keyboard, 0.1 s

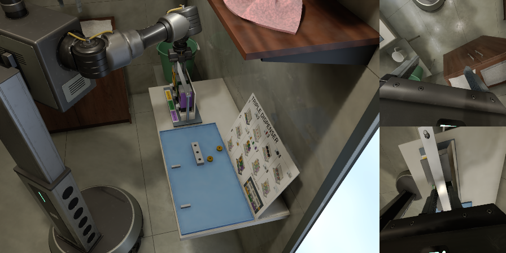R -38 901 1259, 0 100 -1, 97 0 23, 28. L -591 681 1483, 0 100 0, -88 0 47, 110. Camera 1941, 1 72 69, 100 -1 0

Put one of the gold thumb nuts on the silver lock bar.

R> r7
